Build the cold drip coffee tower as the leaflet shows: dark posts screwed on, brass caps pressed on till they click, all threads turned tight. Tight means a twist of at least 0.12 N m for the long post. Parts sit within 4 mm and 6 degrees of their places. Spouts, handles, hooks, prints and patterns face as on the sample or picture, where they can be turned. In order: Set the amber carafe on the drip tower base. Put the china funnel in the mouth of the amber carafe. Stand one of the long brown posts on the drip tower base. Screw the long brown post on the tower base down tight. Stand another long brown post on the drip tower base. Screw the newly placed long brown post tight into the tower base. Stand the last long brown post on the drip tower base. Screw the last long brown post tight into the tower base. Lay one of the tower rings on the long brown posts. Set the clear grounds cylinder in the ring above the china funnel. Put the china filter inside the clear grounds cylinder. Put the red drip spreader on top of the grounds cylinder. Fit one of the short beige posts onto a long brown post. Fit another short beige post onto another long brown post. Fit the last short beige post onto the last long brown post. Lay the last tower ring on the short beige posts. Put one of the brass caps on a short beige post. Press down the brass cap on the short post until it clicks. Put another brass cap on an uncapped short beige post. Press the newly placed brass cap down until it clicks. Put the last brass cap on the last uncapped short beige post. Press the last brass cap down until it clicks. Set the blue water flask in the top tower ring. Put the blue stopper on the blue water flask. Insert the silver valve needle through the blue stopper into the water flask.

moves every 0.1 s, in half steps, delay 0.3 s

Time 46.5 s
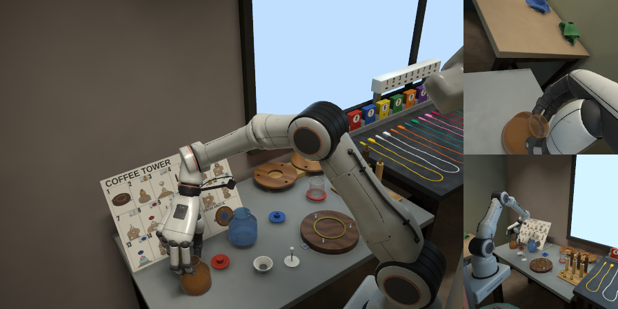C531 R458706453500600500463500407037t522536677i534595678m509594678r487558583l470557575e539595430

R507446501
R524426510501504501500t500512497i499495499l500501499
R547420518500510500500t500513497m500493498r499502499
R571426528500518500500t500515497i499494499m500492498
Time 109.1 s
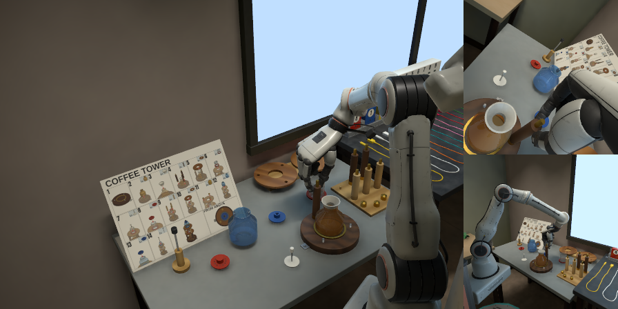C531 R557691514499600499405499468004t515549676i522585678m510563598r486558588l469557579e585585435

R500500497t487504500i513497500
Rt484508500i514493500
Rt489509500i509492500
Rt499510500i501490499
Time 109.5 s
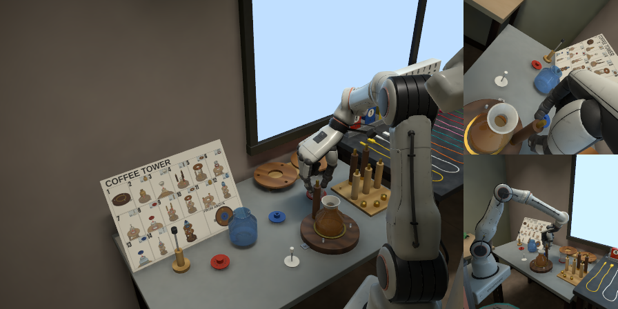C531 R557690513500600499405500468014t516542677i528590679m510563598r486558588l469557579e585585435

Rt509513499i495487497
Rt512515498i493485495
Rt513509499i494489496
Rt514509499i495490496
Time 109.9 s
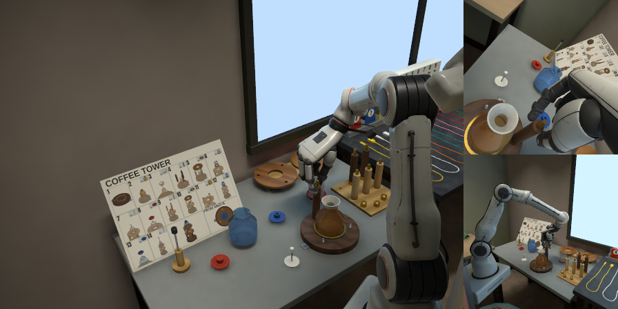C531 R557691513500600498405500468000t505553677i538580678m509563598r486558588l469557579e585585435

Rt515509498i495490496
Rt516509497i494489495
Rt517510497i493489495
Rt517511497i493488495
Rt517512497i494487495
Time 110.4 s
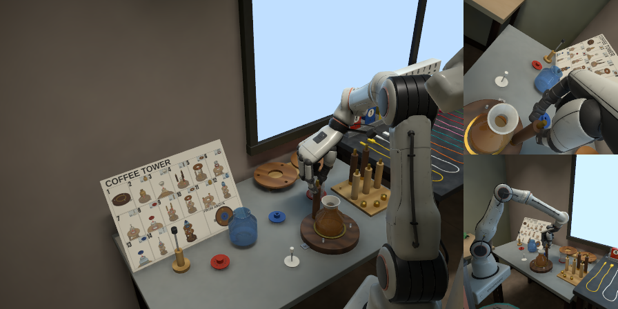C531 R557691513500600498405499468000t507553676i535581679m509563598r486558588l469557579e585585435

Rt517512496i496486495
hold
Rt512510497i500488496
Rt511501500i500497498
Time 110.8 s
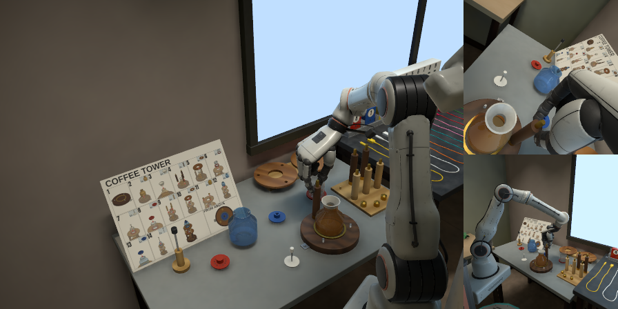C531 R556691514500600499405499468001t510551676i525584678m509563598r486558588l469557579e585585436

Rt510492501i499506500
Rt510491501i500506500
hold
Ri500502500
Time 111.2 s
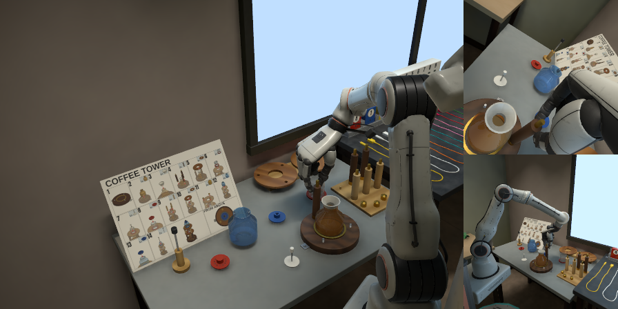C531 R557691514500600499405499468006t514548676i522586678m510563598r486558588l469557579e585585436

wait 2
Rm500500502r500500501
Ri499500500m499500503r500499504l500500502
Rm499500503r500498505
Rt500502501i500497500m499499506r500499504l501498505
Rt500504501i500494500m500499505
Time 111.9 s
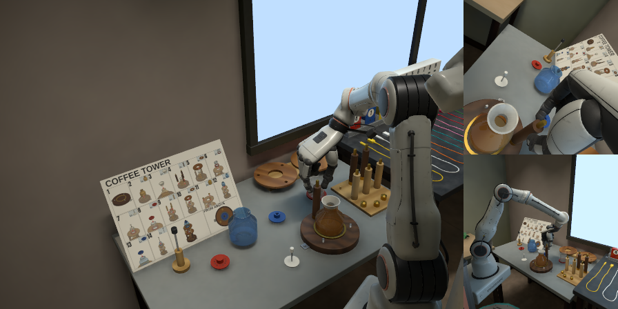C531 R557691513500600499405500468015t522541676i522591678m510563599r486558588l469557579e585585435

Rt500505500
Rt499506500i500494500
Rt500506498i501494498
Rt501515496i502485495m500500496r500501497l501501497
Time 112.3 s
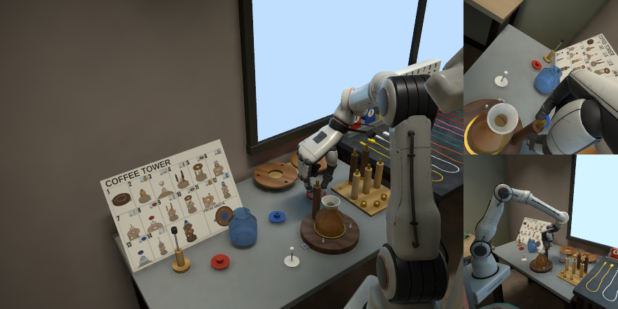C531 R557691513500600498405500468011t522543677i522589678m509562605r486557594l469555584e585585435

Rt502523492i504477491r500500496l501501496
Rt502525492i504475491m500500495r500500496
Rt502525492i504475491m500500495r500500496l501501496
Rr500500496
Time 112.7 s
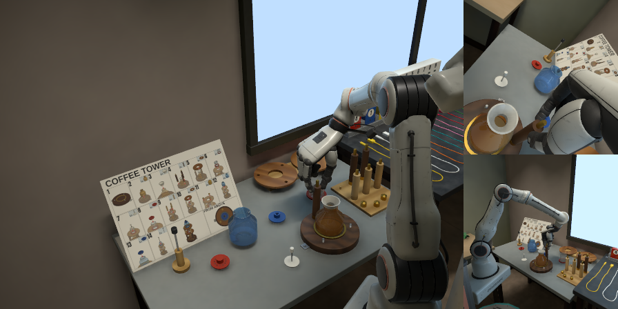C531 R557691513500600498405500468007t522546677i522586678m509562603r486557592l470556583e585585435

Rm500500496r500501496l501501497
Rm500500496r500501496l500501497
hold
R501498499500502500500m500500496r499501496l500501497
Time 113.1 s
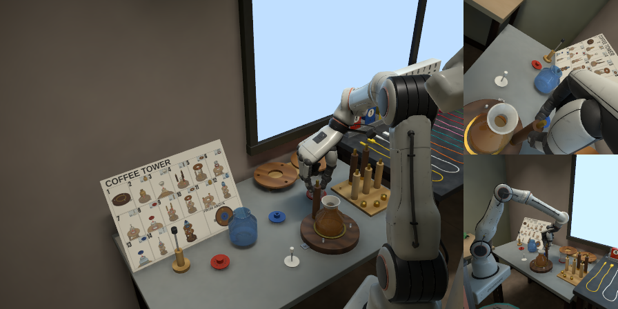C531 R557691513500600498405500469007t522546677i522586678m509563598r486557587l470557578e585585435

R501498499500510500500
R500498497500516500500m500500496r500501497l500501497
R500498500503518500500m500501496r500502498
R500498500503520500500
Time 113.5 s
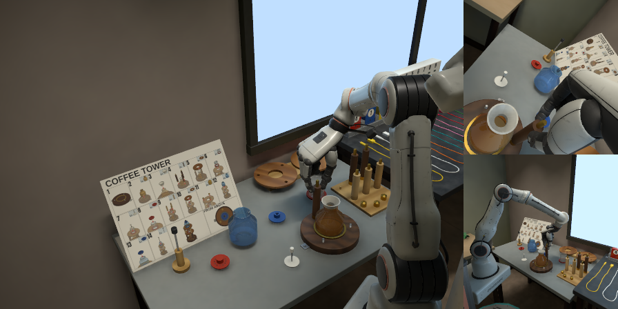C531 R557691513500600498405499470007t521546677i522586678m509563593r486558582l470558574e585585435

R500498500500520500500
R500498500500520500500t506525492r499502499
R500498500503520500500
R500498500503520500500
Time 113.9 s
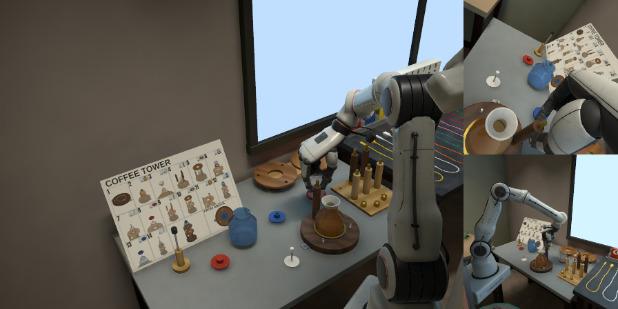C531 R557691513500600498401500484007t518546676i522586678m509564589r486560580l469559572e585583432

R500498500500516500500t509525492
R500498500500510500500
R500498500501508499500
R500498497501508499500
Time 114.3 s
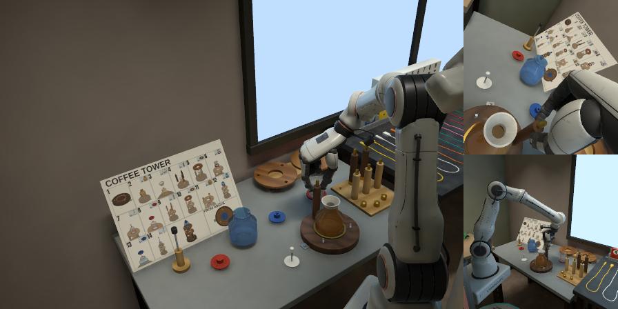C531 R557691513500600498400500498007t517546676i522585678m509564589r485561579l469559572e586582428

R500498497501508501500t510526491
R501498499501506501500
hold
hold
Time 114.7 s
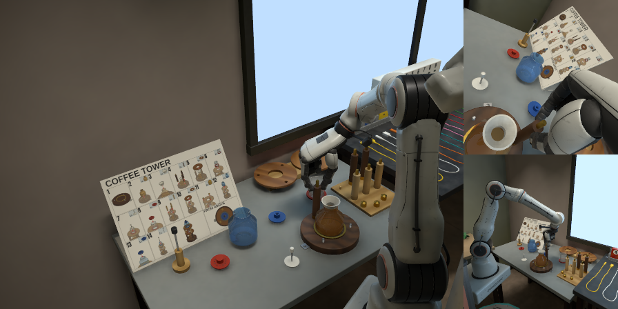C531 R557691513500600498400500504007t517546676i522585678m509564589r485561579l469559572e586581426

Rt508518495i503483495
R500498497t502505499i500495499
Rt500499500i500501500
Rt500499500
Rt501499500i500502500
Rt501498500i500502500
Rt501494500i499506500m500500503r500499502l500499502
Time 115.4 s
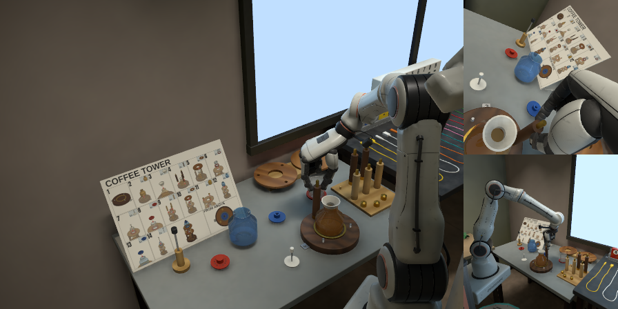C531 R557690513499600499400500506010t517544677i522587678m509564589r485561579l469559572e586581425

Rt503492500i499508500m500499507r501496505l500498505
Rt503494500m500496508r501495506l501496506
Rm499499509r500498508l501498507
Rt501500500m499501506r500500506
Rt501500500m500501506r500500503l500501504
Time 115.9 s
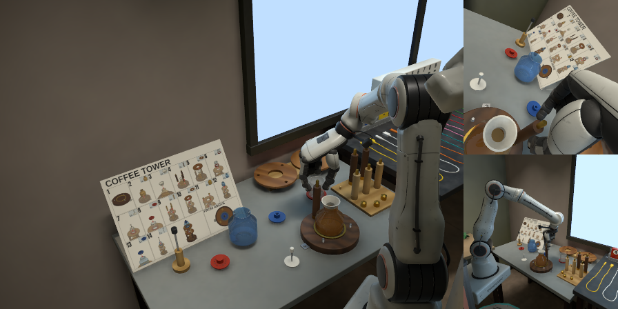C531 R557691513500600499400500506020t519537677i521595678m509563594r486558583l469557576e586581425

Rm500500503r500500503l501500502
Rm500500503r500500503l501500502
Rm500500502l501500502
Rm500500502r500500502l500499502
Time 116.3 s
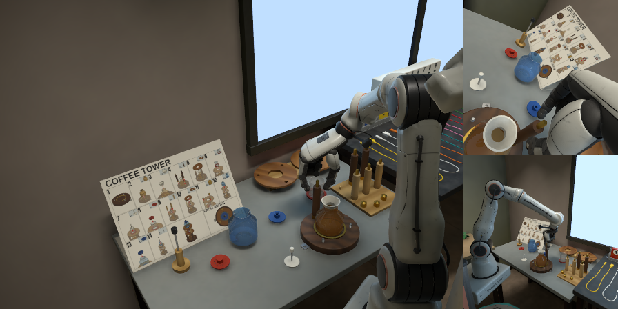C531 R557691513500600499400500506022t521536677i521597679m509562603r486557590l469556582e586581425

hold
R500494500
R500474500
R501450499
R504428501500502500500
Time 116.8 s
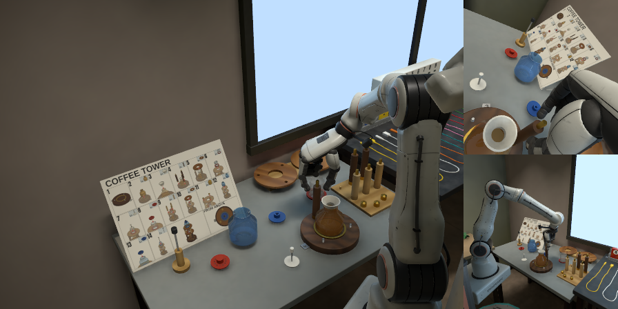C531 R557690513500600499400500506022t521536677i521597679m509561605r486557594l469555585e586581425

R510420510499506499500
R527420530499514499500
R544432546500522500500
R557446559500526500500
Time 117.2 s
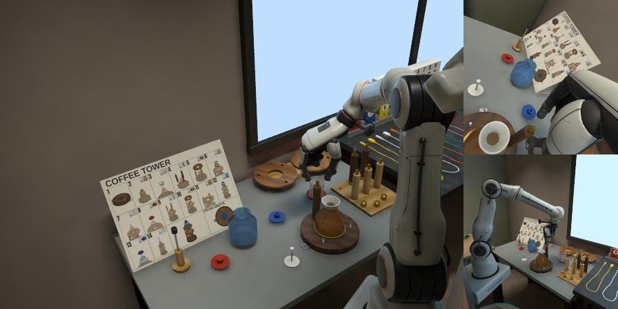C531 R558679514500600499400500507022t521536677i521597679m509561605r486557594l469555585e585579421

R561462566500526500500
R565474570500526500500
R568482573501528499500
R567492572501528499500
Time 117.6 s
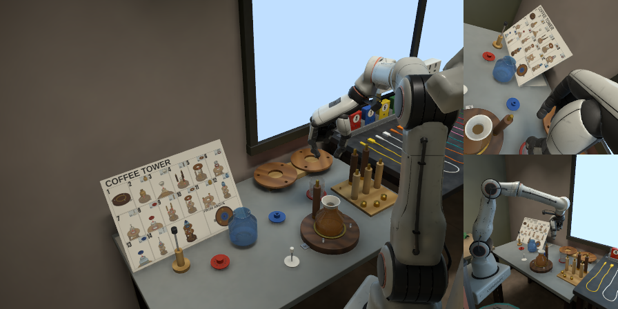C531 R568665524499600499403500523022t521536677i521597679m509561605r486557594l469555585e587579421

R565498573501528499500
R567508575504528499500
R567516575504528499500
R563530568504526499500
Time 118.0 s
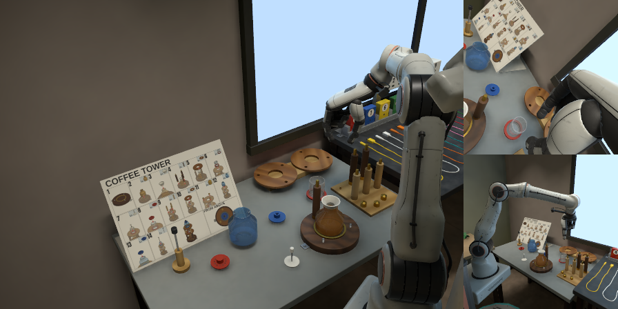C531 R582661540499600498410500543022t521536677i521597679m509561605r486557594l469555585e592583431

R557544562503524497500
R545556551503520497500
R530560535504514499500
R516556515
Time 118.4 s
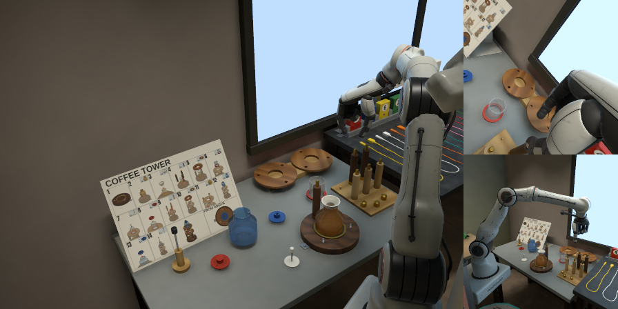C531 R597666556499600499420500560022t521536677i521597679m509561605r486557594l469555585e597589441

R506546503
R500526500
R499508499
hold
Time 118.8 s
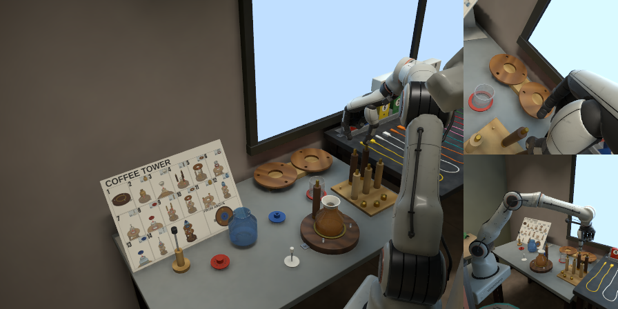C531 R602678563499600499425500566022t521536677i521597679m509561605r486557594l469555585e600594448

hold
R494518497
R490536496501500499500
R491544494
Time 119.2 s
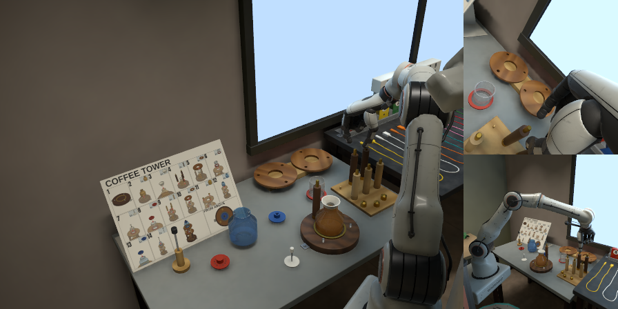C531 R602680563499600500425499566022t521536677i521597679m509561605r486557594l469555585e601594448

R496542496
R499542499
R499538499
R500520497
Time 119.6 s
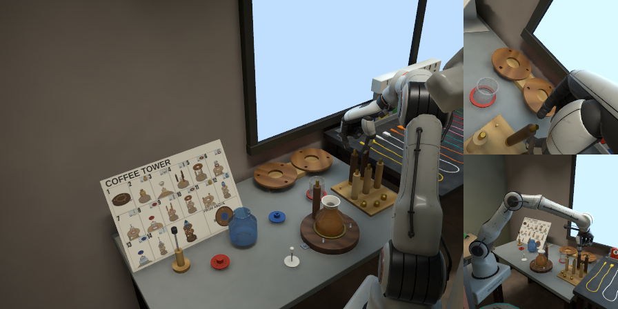C531 R601688562500600501425500567022t521536677i521597679m509561605r486557594l469555585e600595449

R500506497
hold
hold
R500496500t500503500i500495499
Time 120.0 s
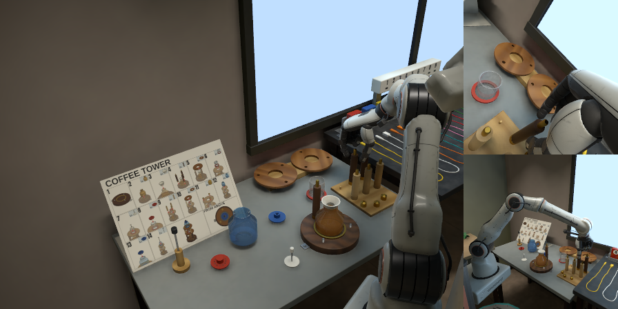C531 R601694562500600500425500566022t521536677i521597679m509561605r486557594l469555585e601596450

Rt500505500i500493499
Ri500494500
Rt500504500i500496500
Rt500504500i500495500
Rt500504500i500494500
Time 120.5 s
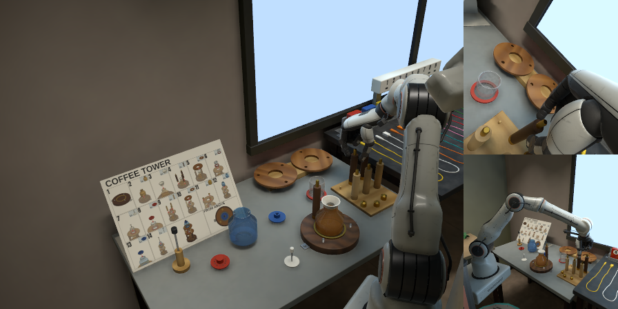C531 R601694563500600501425500567016t521540677i521592678m509561605r486557594l469555585e601596450

Rt500504500
Rt500501500i500499500
Rt501506498i501494498m500500499r500501498l501501498
Rt501512496i502488496m500500495r500500496l501501496
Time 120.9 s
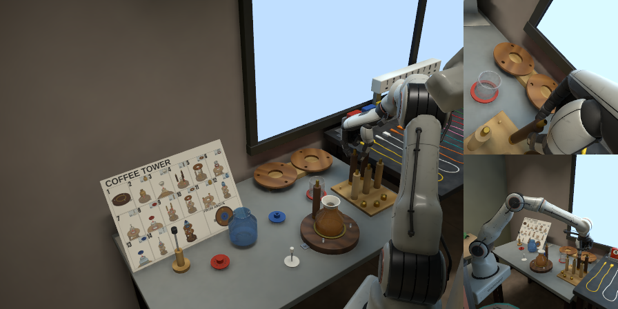C531 R601694562500600501425500567010t521543677i522587679m509561605r486557594l469555585e601596450

Rt501515496i502486495r500500496
Rm500500495r500500496l501501496
Rt501515496i502486496m500500495r499500496l501501496
Rr499500496
R499494499m500500496r500501496l500501497
R499474499m500500496r500501496l500501497
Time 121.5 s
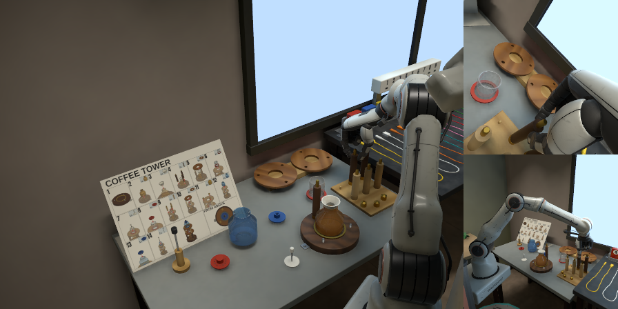C531 R601694562500600501425500567008t521545676i522585678m509562600r486557589l470556581e601596450

R500450497
R499426493m500500496r500501497l500501497
R497412486
R493406476m500501497r499502498l500501498
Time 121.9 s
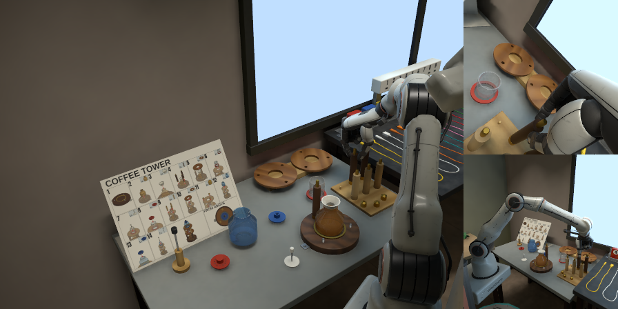C531 R601692563500600501425500567008t521545676i522585678m509562595r486558584l470558576e601596450

R490406465
R484410448
R481424434m500501499r500502499
R477434424497500500500
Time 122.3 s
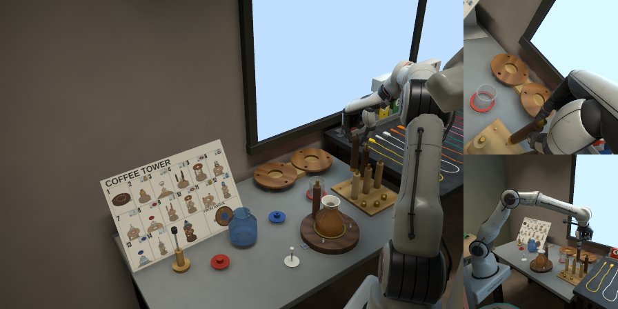C531 R600675560500600501425499567008t521545676i522585678m510563591r486559581l469559573e599591444

R476448417
R473462408
R473476403
R473498403
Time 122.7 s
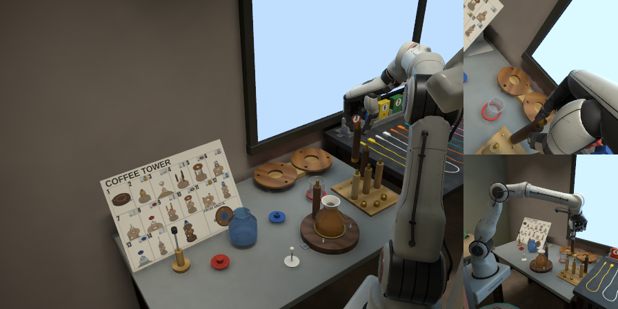C531 R597658547500600502425499567009t521545676i522585678m510564589r486561580l469559573e594583429

R473518405
R473536411
R474552412
R477560421497500500500
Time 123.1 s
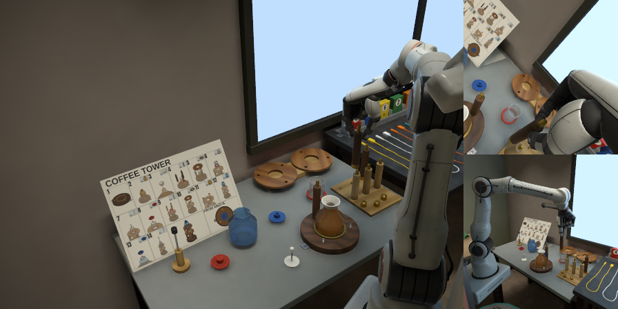C531 R591653526500600502426499567009t521545676i522585678m510564589r486561580l469559573e588577409

R480566427
R484568442
R489570460
R494562480
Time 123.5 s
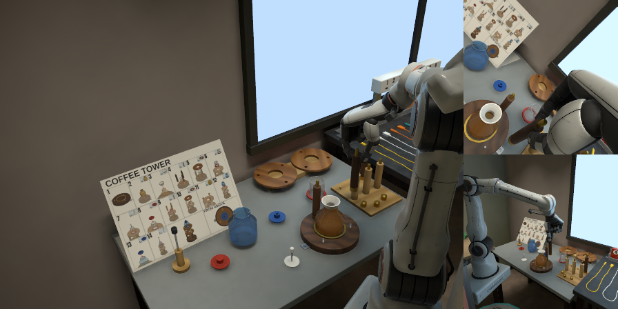C531 R585664508500600501426499567009t521545676i522585678m510564589r486561580l469559573e583576393

R499548493
R500526500
hold
hold
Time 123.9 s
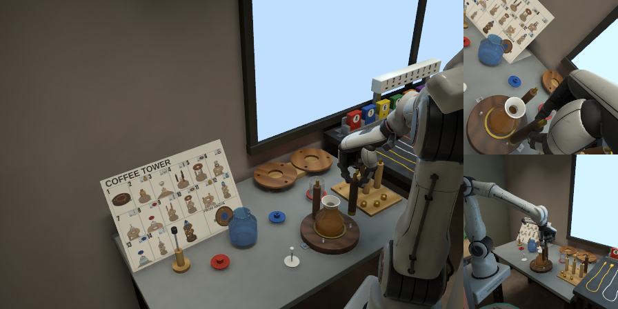C531 R583678499500600501426500567009t521545676i522585678m510564589r486561580l469559573e582576389

hold
R503510503
R504522504499500501500
R503524506
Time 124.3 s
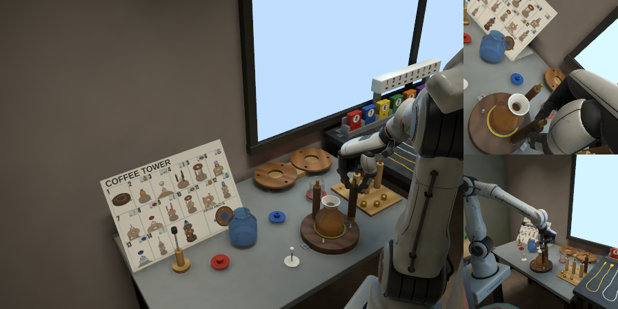C531 R583682499500600500426500567009t521545676i522585678m510564589r486561580l469559573e582576391

R500518503500500503500
R500510500
hold
hold
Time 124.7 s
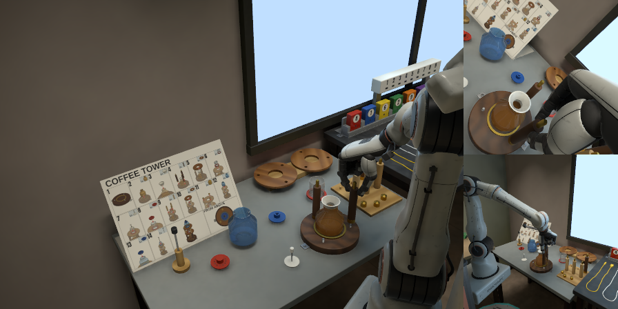C531 R583686500500600499426500567009t521545676i522585678m510564589r486561580l469559573e583576394

hold
hold
hold
R500500500
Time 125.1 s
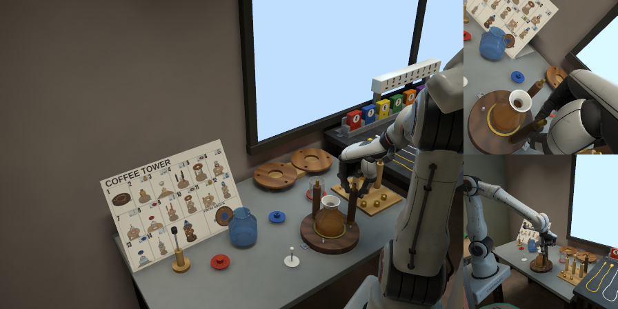C531 R583687500499600500426499567009t521545676i522585678m510564589r486561580l469559573e584576395

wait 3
R500500500
R500504500t502514496
R499506499
R499508499
R499508499
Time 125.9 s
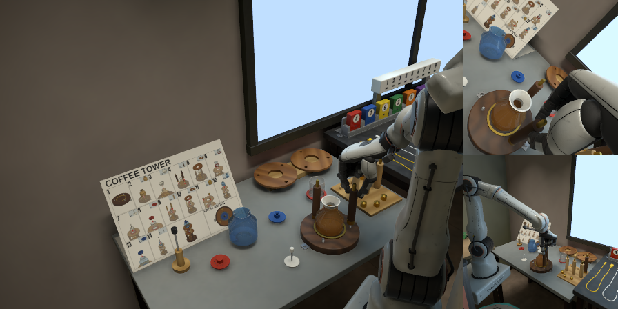C531 R583687500499600500426499567009t521545676i522585678m510564589r486561580l469559573e584576395

R500510500
R500510500
R500508500
R500498500
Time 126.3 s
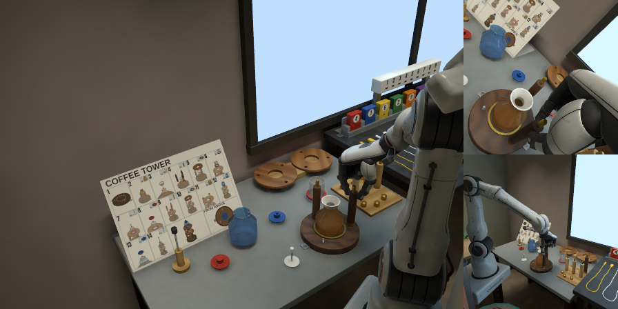C531 R583689500499600500426499567009t522545676i522585678m510564589r486561580l469559573e584576396

hold
hold
hold
hold
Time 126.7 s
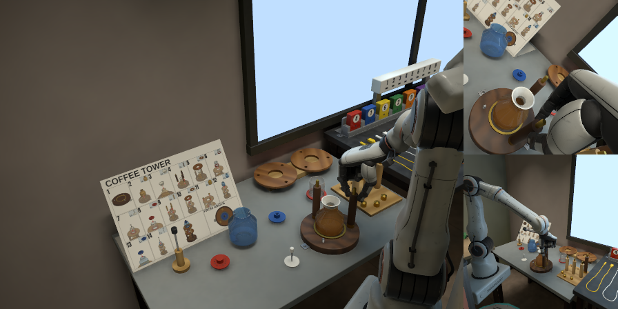C531 R583690500499600500426499567009t522544676i522584678m510564589r486561580l469559573e584576397

hold
Rt501516496i502485495
Rt501504499i501497499m500500502r500499502l500499502
R499500501t500495500i500505500m500499504r500499503l500499503
Rt496496500i503504500m500499504r500499504
Rt490499500i509502500m500500504l501500502
Rt485505500i514496500r500500502l501500502
Rt485508500i514493500m500500502r500500502l501500502
Rt492509500i507492500m500500502r500500502
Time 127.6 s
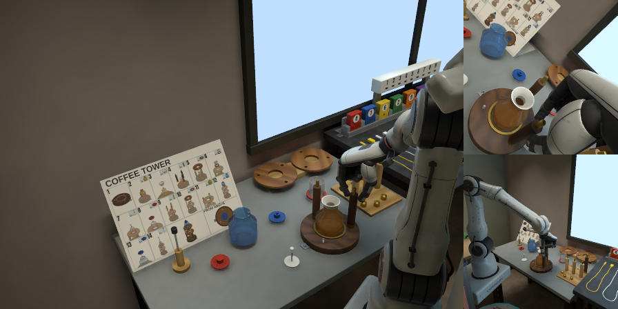C531 R583690500499600500426499567014t520540677i525588678m510563593r486560583l469558575e584576397

Rt502511499i499489498l501500502
Rt510514498i493486496m500500502r500500501
Rt512514498i493484495r500499501
Rt513507499i494488496
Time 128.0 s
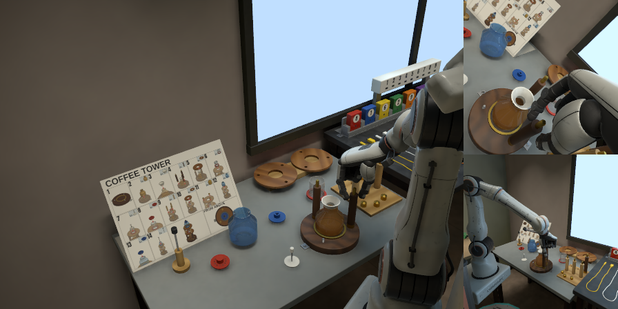C531 R583690500499600500426499567002t504549677i540580678m510563596r486560586l469558578e584576397

Ri494489495r500500501
Rt513508498i493488495m500500501l500499501
Rt513510497i493488494
Rt513511496i493487494
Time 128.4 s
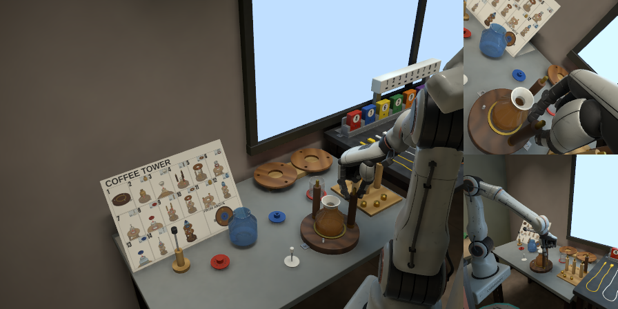C531 R583690500499600500426499567000t508551677i537579678m510563597r486559587l470558579e584576397

Rt514513496i494487494
Rt513514495i495486494
Rt512515495
Rt510516495i499485495
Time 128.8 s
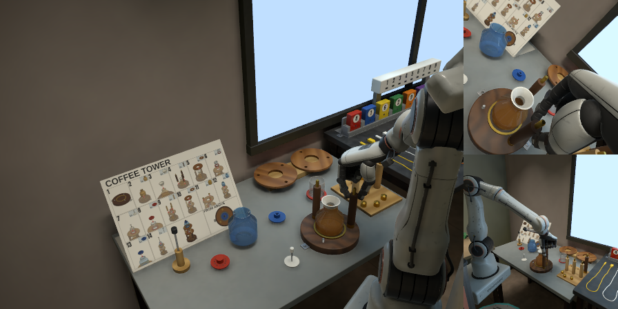C531 R583691500499600500426499567005t514546677i529582678m510563598r486559588l469557580e584576397

Rt503498500i498503500r500500501
Rt502495500i499506500
Rt500495500i501506500
Rt493498500i506502500
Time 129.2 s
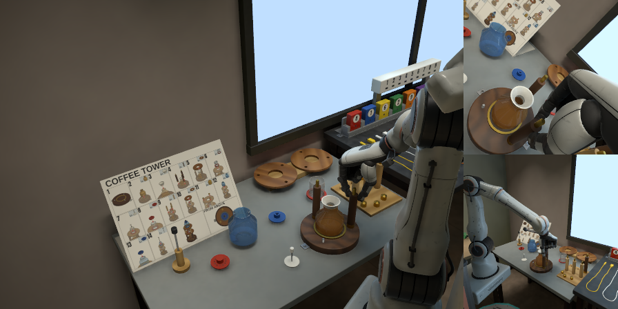C531 R584691500499600500426499567008t521544677i523583678m510563598r486559588l469557580e584576397

Rt486503500i512497500
Rt484508500i515493500
Rt489509500i510492500
Rt499510499i503491499
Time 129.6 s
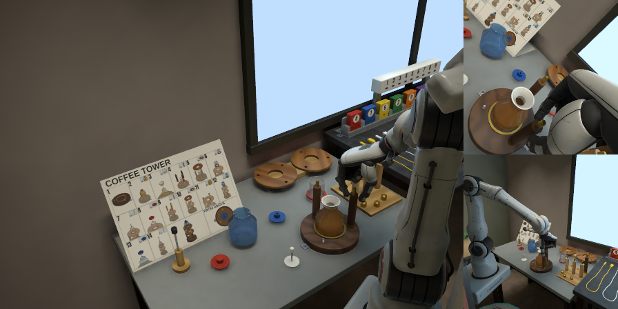C531 R583690500499600500426499567015t517539677i527588678m510563598r486559589l469557580e584576397

Rt507513499i495487497
Rt512514498i493485495
Rt512508499i493488496
Rt513508499
